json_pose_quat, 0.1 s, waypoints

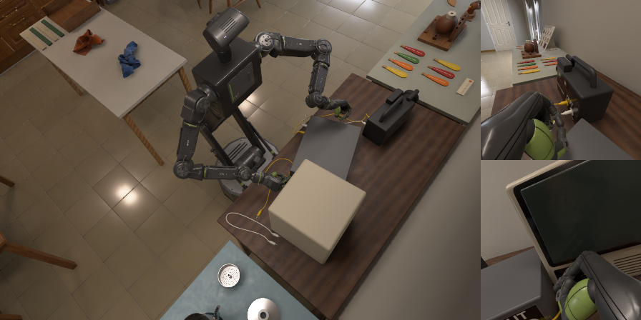R 475 -123 87, 27 82 -50, 96 -24 14, 0, tips 21 44 80, 18 48 125, 6 44 75, -10 41 66, -22 39 60. L 512 301 151, 61 -1 -80, -11 -99 -7, 0, tips 17 -37 107, 19 -52 108, 7 -43 74, -10 -41 66, -21 -39 59. Base. Camera 892 -640 1501, -41 27 -87, 73 67 -14
{"right": {"position": [0.475, -0.123, 0.087], "rotation": [0.257, -0.661, -0.562, -0.426], "gripper": 0.000, "thumb": [0.021, 0.044, 0.080], "index": [0.018, 0.048, 0.125], "middle": [0.006, 0.044, 0.075], "ring": [-0.010, 0.041, 0.066], "little": [-0.022, 0.039, 0.060]}, "left": {"position": [0.512, 0.301, 0.151], "rotation": [0.014, -0.946, 0.061, -0.319], "gripper": 0.000, "thumb": [0.017, -0.037, 0.107], "index": [0.019, -0.052, 0.108], "middle": [0.007, -0.043, 0.074], "ring": [-0.010, -0.041, 0.066], "little": [-0.021, -0.039, 0.059]}, "base": [0.000, 0.000, 0.000]}

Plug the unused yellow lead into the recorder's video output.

{"right": {"position": [0.481, -0.112, 0.072], "rotation": [0.255, -0.662, -0.561, -0.426], "thumb": [0.022, 0.045, 0.081], "little": [-0.022, 0.038, 0.061]}, "left": {"position": [0.516, 0.357, 0.142], "rotation": [0.013, -0.945, 0.028, -0.326], "thumb": [0.018, -0.041, 0.107], "index": [0.020, -0.051, 0.108], "middle": [0.007, -0.044, 0.073]}}
